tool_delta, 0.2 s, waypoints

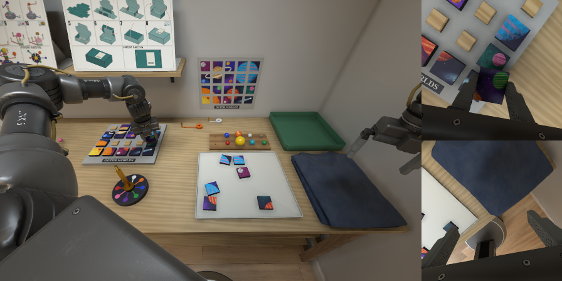R 462 338 279, 0 100 0, 88 0 -48, 110. L -300 523 578, -9 97 22, 92 0 40, 44. Base. Head 29 43. Camera 609, 0 68 73, 100 0 0

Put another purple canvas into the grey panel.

R500500500 L559414523495500520497 B500500500
